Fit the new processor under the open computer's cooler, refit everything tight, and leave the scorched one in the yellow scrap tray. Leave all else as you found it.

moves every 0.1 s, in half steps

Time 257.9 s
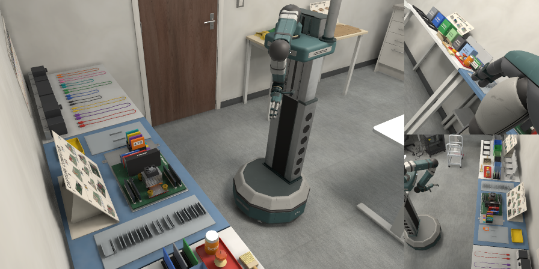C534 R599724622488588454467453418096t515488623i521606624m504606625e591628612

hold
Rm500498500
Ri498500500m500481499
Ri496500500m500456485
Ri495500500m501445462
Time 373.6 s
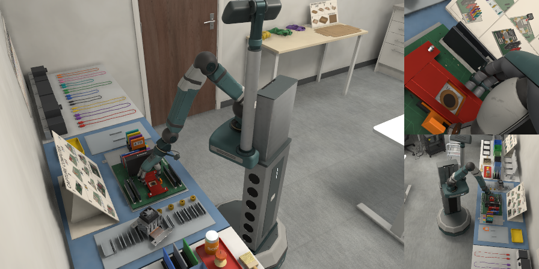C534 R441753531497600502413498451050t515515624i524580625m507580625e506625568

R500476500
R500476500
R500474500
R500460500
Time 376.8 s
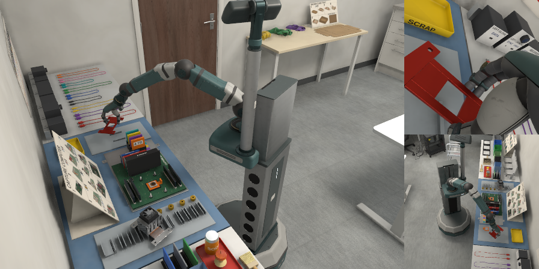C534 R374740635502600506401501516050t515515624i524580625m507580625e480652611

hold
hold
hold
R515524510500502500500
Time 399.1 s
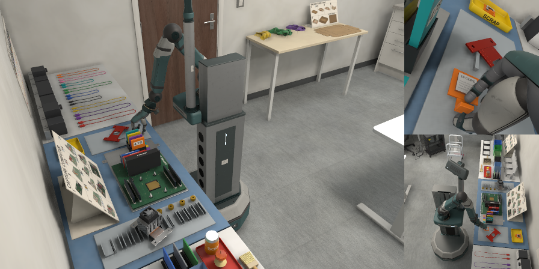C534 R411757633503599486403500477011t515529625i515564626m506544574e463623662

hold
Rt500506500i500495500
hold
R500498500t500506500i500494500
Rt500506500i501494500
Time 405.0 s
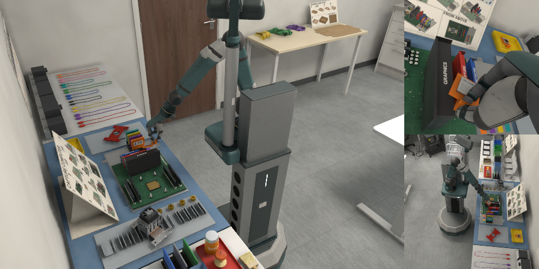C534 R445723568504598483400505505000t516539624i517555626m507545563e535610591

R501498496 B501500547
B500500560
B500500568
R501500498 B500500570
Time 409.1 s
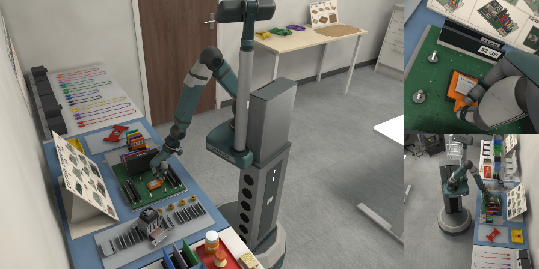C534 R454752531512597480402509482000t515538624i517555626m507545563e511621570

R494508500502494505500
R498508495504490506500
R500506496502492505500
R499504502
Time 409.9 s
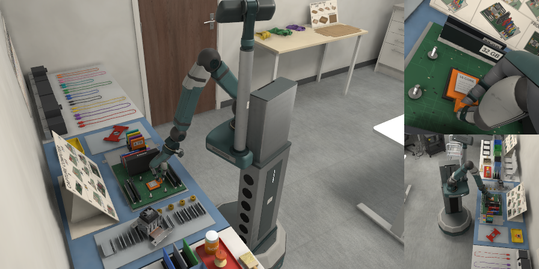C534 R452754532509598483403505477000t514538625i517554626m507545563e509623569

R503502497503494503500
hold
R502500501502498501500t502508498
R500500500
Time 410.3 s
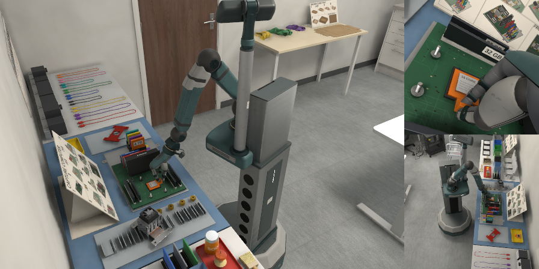C534 R452754531508599485404504474000t515538625i517554626m507545563e509623569

hold
Rt502507498i501494498
Rt500502499i500498499
Rt500499500i500501500
Rt500497500i500503500
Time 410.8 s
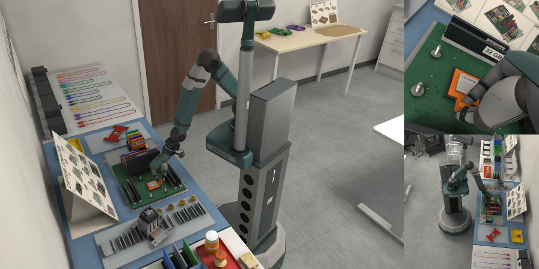C534 R452755531508599485404504474000t515536625i516556626m507545563e509623569

Rt500495500i500505500
Rt500495499i499506499m500498503
Rt500497500i499504500m500499503
Ri499502500m500499507
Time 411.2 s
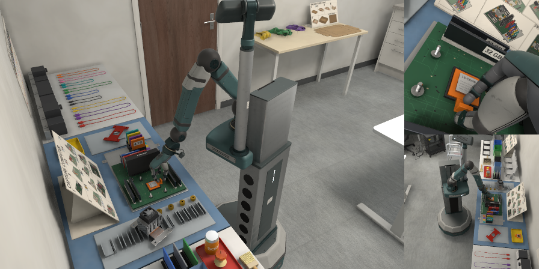C534 R452755531508599485404504474006t515532624i516561625m507544566e509623569

Rt500501500m500500504
R500492500499500502500
R502480501m500499504
R504464501500496504500
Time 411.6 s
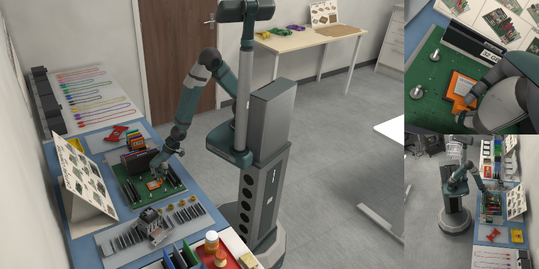C534 R453752531507599485404503473005t515533624i516561626m507543571e510622569

R504456501502492505500
R504450501505490504500m499500502
R504452501507490503500m499501502
R504470500
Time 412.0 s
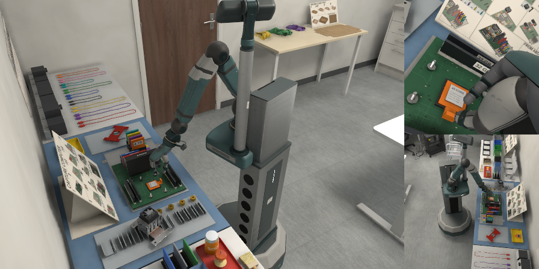C534 R453742532505599489406501467005t515533624i516561626m506543574e518617573

R503488499502496501500m500501501
hold
R500500500500500500500
hold
Rt500495501i500506501m500500504
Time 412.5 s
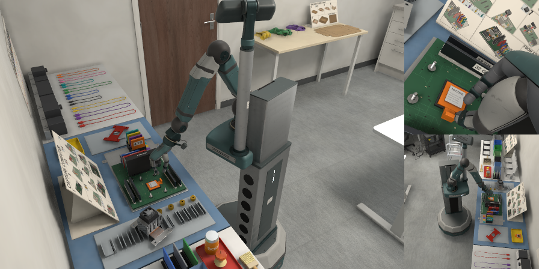C534 R453742532505599489406501466005t515533624i516561626m506544575e519616574

Rt500482503i501520503m499503521
Rt500467501i503533501m498524542
Rt501462498i506536498m499549545
Rt501471496i506525496m501558528
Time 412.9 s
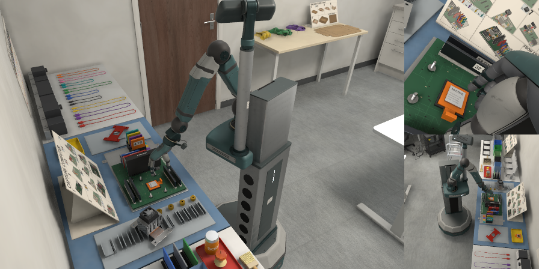C534 R453742532505599489406501466060t515504626i518593627m504564617e519616574

Ri506513497m502538508
Rm502520500
hold
R499496502t500505501i500495501m500493500
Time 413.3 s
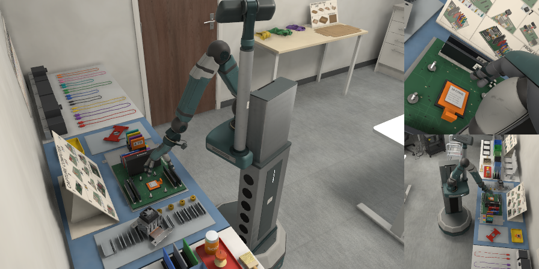C534 R453742532505599489406501466096t515488623i524605624m506605626e519616574

R499480504504496501500t500511501i500488501m500489500
R495462507507490505500t500515501i500487501m500489500
R494442511511486506500t500503501i500499500m500501500
R489432519512486507500t500506501i500499500m500497500
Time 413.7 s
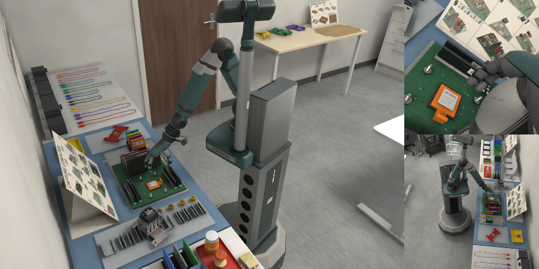C534 R452735533503600494408500461079t516500625i524594626m506595626e524613577

R473438537511494504500t499501500i500501500m500499500
R459454559509502504500t500507500i500496500m500496500
R443476577507512503500t500507500i500496500m500497500
R437490587504520501500
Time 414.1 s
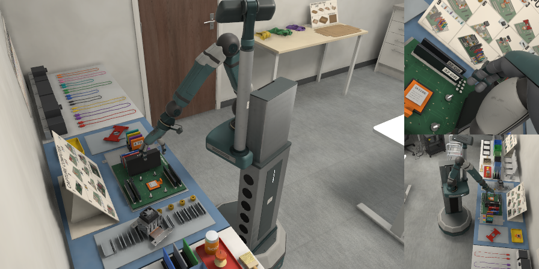C534 R445725544500600500408500461072t515505625i524592626m506592626e529611582

R433498594502522501500t500499499m500498499
R432500596502522501500t500498500i500500499m500498500
R432502596502522501500t500496499i500499499m500499500
R432502596502520501500
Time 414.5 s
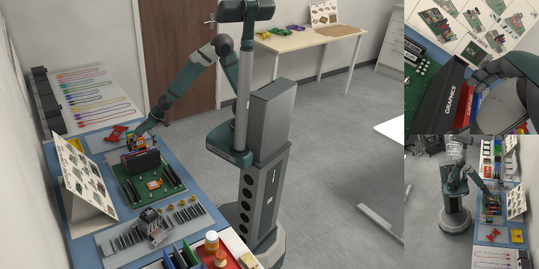C534 R431725562500600502403500476070t515505625i524590625m506590625e522613585

R432502596504520501500
R433502599504520501500
R433500599502518501500
R434500597502518501500
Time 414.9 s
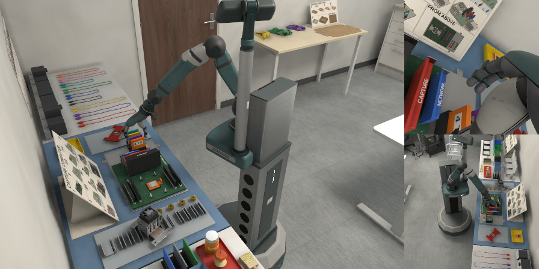C534 R418725580501600503401501490071t515504624i524589625m506590625e514616590

R432500596504516501500
R434502597504514501500
R434502597504514501500
R434502595502514501500
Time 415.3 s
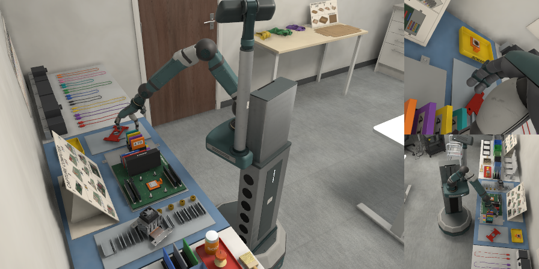C534 R404725599501600505400501500071t515504624i524589625m506590625e505622595

R434500595502514501500
R434502595502512501500
R437512594501512503500
R440524593501512503500
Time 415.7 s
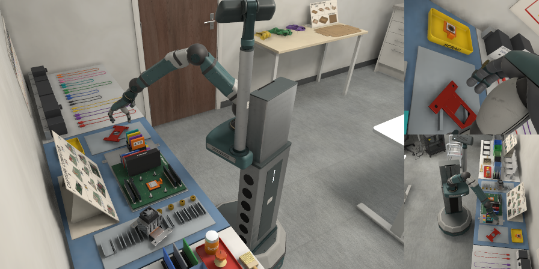C534 R391726618502600506400501510071t515504624i524589625m506590625e495630602

R445538590501512503500
R451552586502510501500
R459570574501510503500
R467580558501508503500
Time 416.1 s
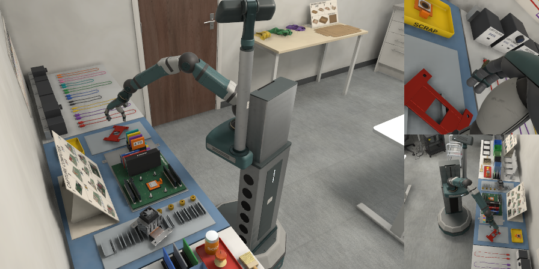C534 R380736635502600506402501517071t515504624i524589625m506590625e485643610

R482576536
R492564514
R499540504
hold
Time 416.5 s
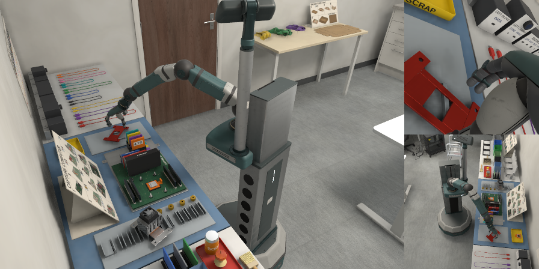C534 R378749639502600506402501519071t515504624i524589625m506590625e480652613

hold
hold
hold
R500522500
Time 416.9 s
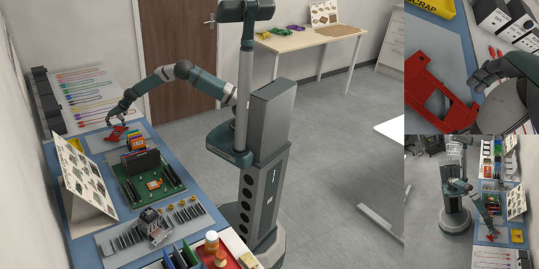C534 R378749640501600507402500519071t515504624i524589625m506590625e480652613

R503540499
R503546499
R500534500
R500516500
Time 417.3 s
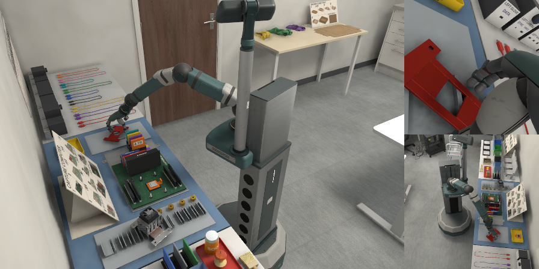C534 R378757639502600507402500519071t515504624i524589625m506590625e478656614

hold
R500500500
hold
Rt500506500i500493500m500495500
hold
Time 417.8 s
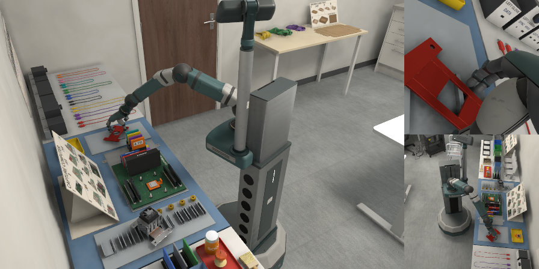C534 R378757639501600507402500519069t515504624i524588625m506589625e477657614

Rt500506500i500493500m500495500
Rt500505500i500494500m500495500
Rt500505500i500494500m500495500
Rt500504500m500495500
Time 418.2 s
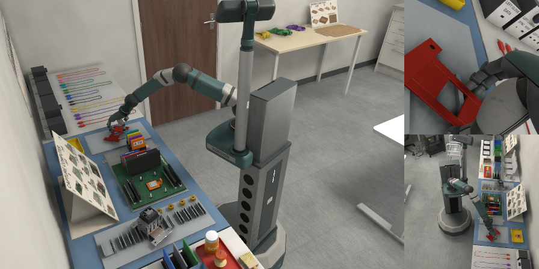C534 R378757639501600507402500519055t515511624i524580625m506582625e477657614

Rt500499500i500500501m500495500
Rm500495500
Rt500504500i500498500m500498500
Rt500516499i499493499m500495499
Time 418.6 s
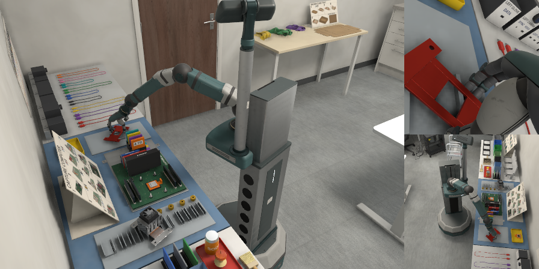C534 R378757639501600507402500519054t515510624i524580626m506578626e477657614

Rt501527496i499488498m500491497
Rt502528495i499487498m500488497
Rt502528494i499486497m500486496
hold
Ri499486498
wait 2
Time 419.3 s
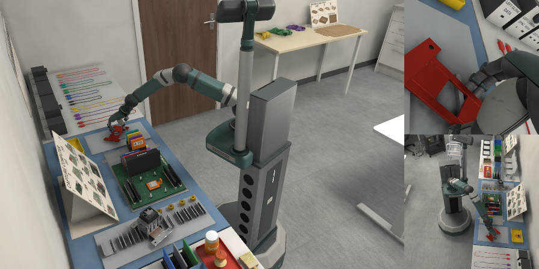C534 R378757639501600507402500519050t515513624i524578625m507579625e477657614

R500484500
R500464500
R503436499
R505416493
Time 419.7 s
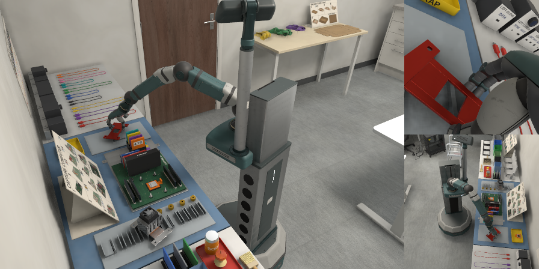C534 R378751639501600507402500519050t515513624i524578625m507579625e479653613

R516404474498498499500
R527404450498494499500
R539414431500490500500
R545426421500488500500
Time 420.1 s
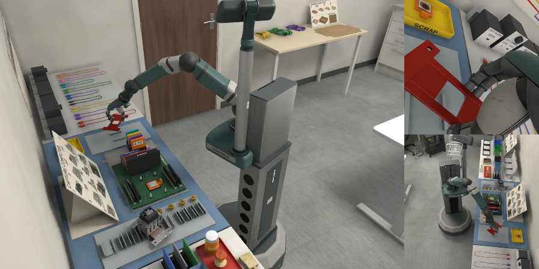C534 R383732631501600507401500516050t515513624i524578625m507579625e488639608

R551450410499488497500
R554472401499486497500
R559490394498486499500
R560496392498484499500
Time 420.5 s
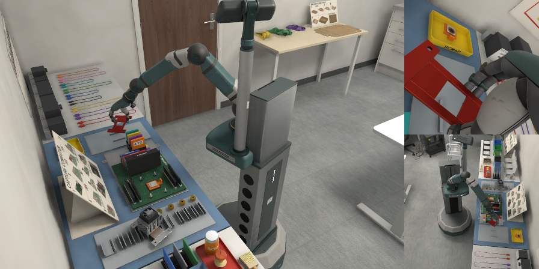C534 R394725612500600506400500506050t515513624i524578625m507579625e498627600

R562500393498484499500
R560500392499482497500t503527495
R560500392498482499500
R560500392498482499500
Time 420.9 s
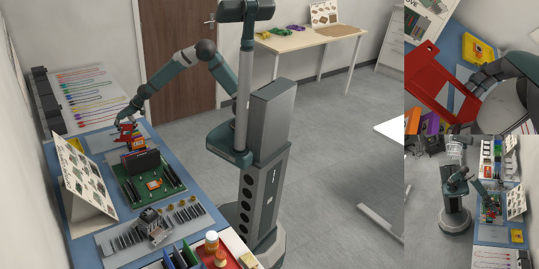C534 R405725594500600506400500495050t516513624i524578625m507578625e507620593

R560500390498480499500
R560500390499480497500
R560500390499478497500
R560500390498478499500
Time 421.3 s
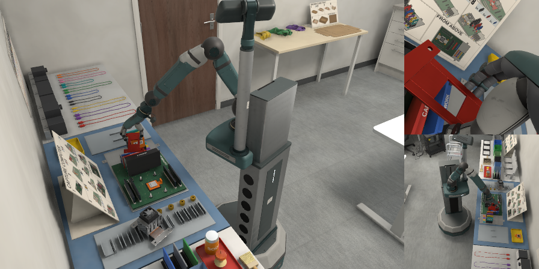C534 R418725570499600505402500480050t516513624i524578625m507578625e514616587

R561500388498478499500
R561500388498478499500
R561500388498476499500
R560502390498476499500
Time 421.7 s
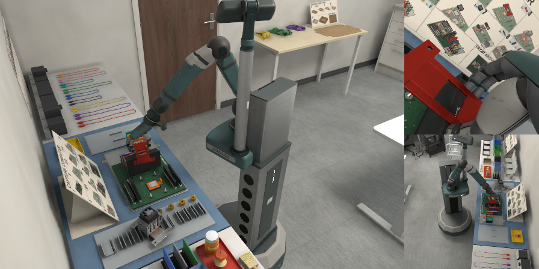C534 R430725549498600504407500464050t516513624i524578625m507578625e520614582

R558516396498476499500
R552538406499480497500
R535572436499486497500
R516598468
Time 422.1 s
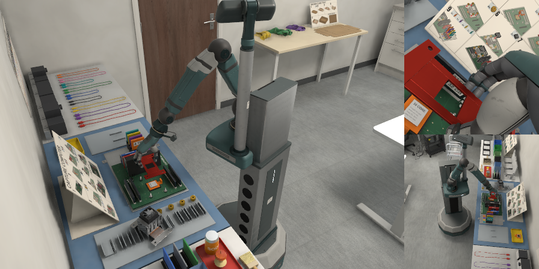C534 R440732532499600503413500451050t516513624i524578625m507578625e519616575

R506598489
R503576497
R503542497
hold
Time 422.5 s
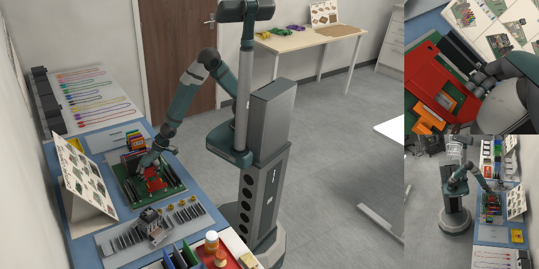C534 R441748531499600503413501451050t516513624i524578625m507578625e509622570

hold
hold
R500500500
hold
R500506500499500502500
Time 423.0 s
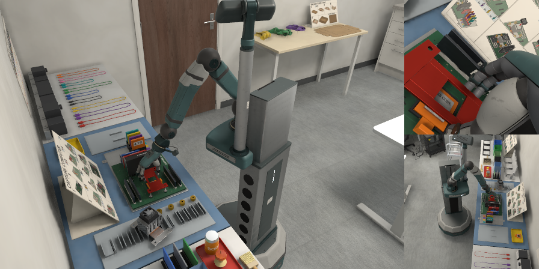C534 R441748531499600503413500451050t516513624i524578625m507578625e509623570

R499512502499498502500
R499514502
R500512500
R500510500500500500500
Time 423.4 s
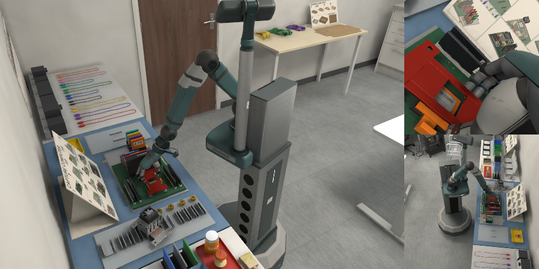C534 R440751531498600503413500450050t516513624i524578625m507578625e507624569

R500510500
R500508500
R502508501
hold
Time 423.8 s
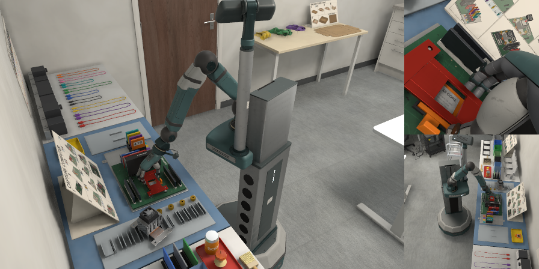C534 R440753531498600503413500450050t516513624i524578625m507578625e506625568

R500502500
hold
hold
R500512500
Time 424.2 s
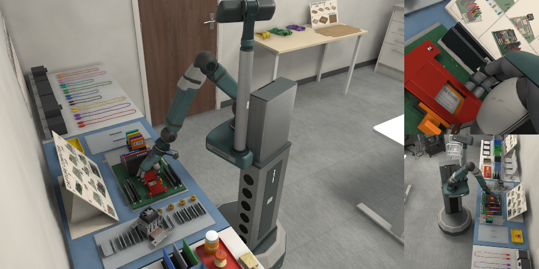C534 R440753531498600503413500450050t516513624i524578625m507578625e505625568

R500522500
R500518500
hold
hold
